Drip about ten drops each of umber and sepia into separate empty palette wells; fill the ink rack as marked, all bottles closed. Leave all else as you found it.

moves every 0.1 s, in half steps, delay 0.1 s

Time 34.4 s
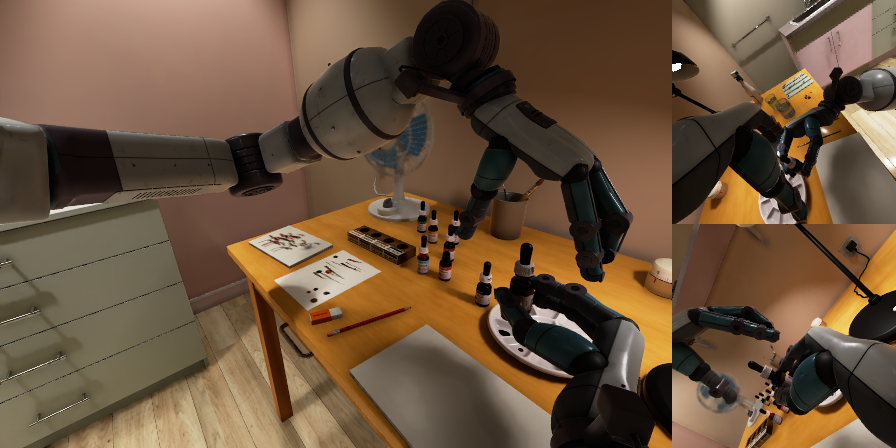C524 R553564331475500597597500525016t522541652i534576655m509577654e466625209 L554547332500600500432500574118t522513652i532371654m508378656e453535415

Ri497483494 Lt500498501i501504501m501499499
L500504500496500498500t500495501i500508501m500507500
L500506500495500497500t500492501i500510501m500511500
L500508500t500489501i500510500m500511500
L500508500t500488501i500510500m500511500
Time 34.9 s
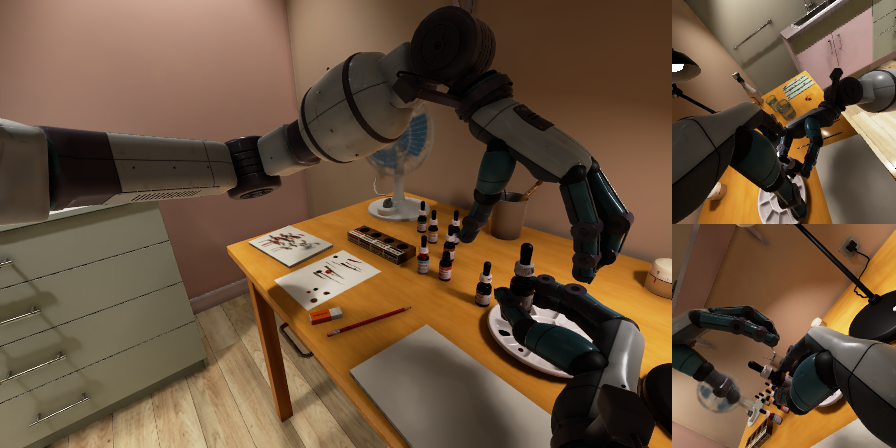C524 R553564331475500597597500525016t522541652i533576655m509577654e466625209 L554548332501600498432502574108t522508653i533380655m509380655e452537415

L501508498i500510500m500511500
L501508498i500511500m500512500
L501508498t499499498i500511500m500511500
L503508499t499496499i500510500m500511500
L503508499t500492500i500510500m500511500
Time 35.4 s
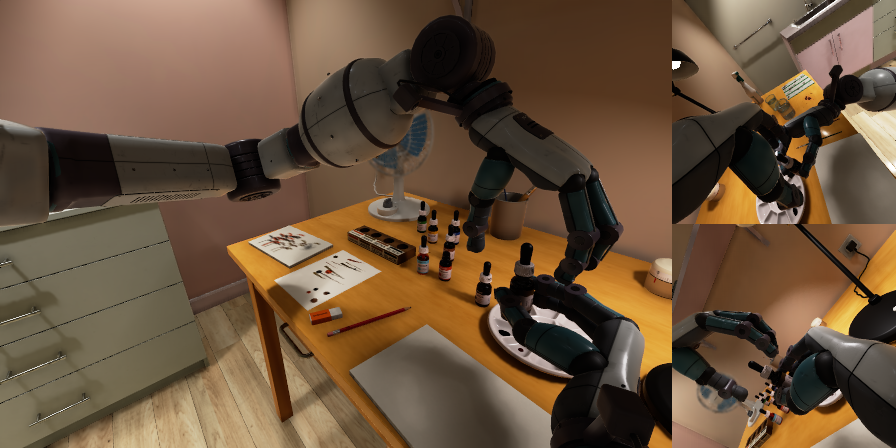C524 R553564331475500597597500525016t522541652i533576655m509577654e466625209 L554550332501600498432502574079t522497654i533397655m509398655e452538414

L501508498t500490500i500510500m500512500
L501506498t500489500i500511500m500512500
L501506498t500490500i500511500m500511500
L501508498t500490500i500512500
L501508498t500490500i500506500m500506500
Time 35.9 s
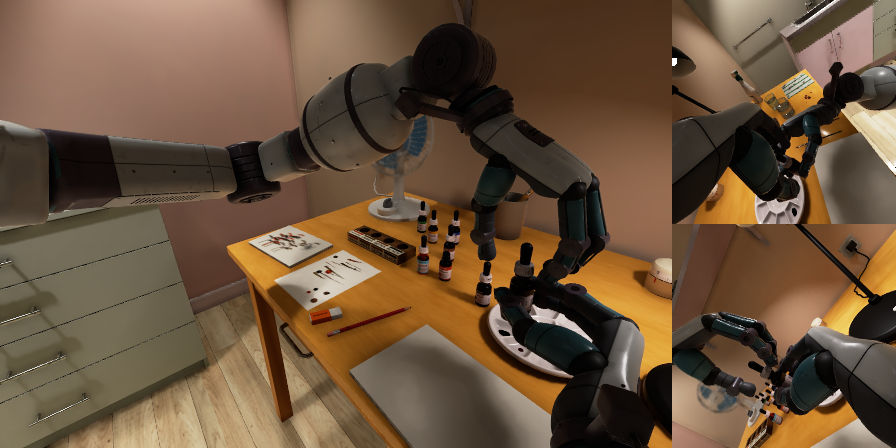C524 R553564331475500597597500525016t522541652i533576655m509577654e466625209 L554552331501600498432502574048t521483654i533413655m509415655e452539414

L501508498t500489500i500506500m500505500
L501508498t500489500
Rt503528490i498482493m499487495 Lt500488500
Lt500494499i500504499m500503499
Lt500499500i500501500m500500499
